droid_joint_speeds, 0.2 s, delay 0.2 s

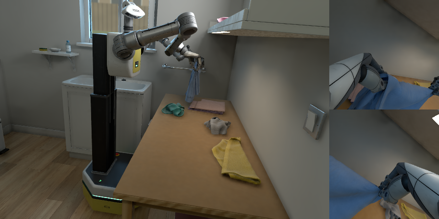R joints 112 27 -97 127 53 -95 135, 547 95 1124, 31 0 -95, 95 -10 31, 0, tips 17 38 133, 24 51 135, 6 51 136, -11 51 132. L joints 62 102 -89 122 35 12 119, 572 326 1120, 8 -86 -50, -100 -9 0, 1, tips 16 -36 135, 25 -53 135, 4 -54 136, -11 -53 131. Torso joints 754. Base. Camera 497 -1544 1363, -9 94 -33, 99 12 8

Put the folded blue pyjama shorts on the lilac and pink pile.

[-0.09, -0.06, -0.08, -0.03, -0.12, 0.00, 0.05, 1.00, 0.000, 0.000, 0.000, 0.000, 0.000, 0.000, 0.000, 0.000, 0.000, 0.000, 0.000, 0.000, -0.22, -0.10, 0.17, -0.02, 0.27, -0.05, -0.32, 1.00, 0.000, 0.000, 0.000, 0.000, 0.000, 0.000, 0.000, 0.000, 0.000, 0.000, 0.000, 0.000, 0.000, 0.000, 0.000, 0.00]
